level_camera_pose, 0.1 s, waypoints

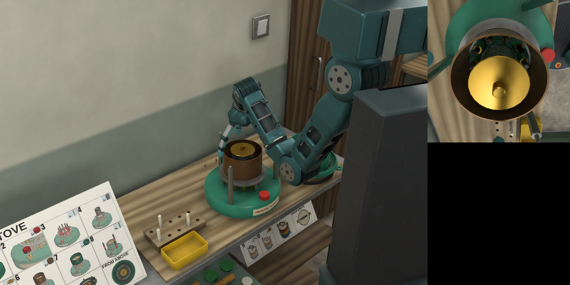R 70 785 1211, 0 100 1, 9 1 -100, 148, tips 0 -88 151, 77 44 151, -77 44 150. Base. Camera 1008, -2 54 84, 100 3 0
R518696553500600501509501400148t500500500i500500500m500500500 B500500500

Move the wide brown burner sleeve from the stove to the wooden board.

R518706553500600501509501400128t500511502i482489502m517490503 B500500499
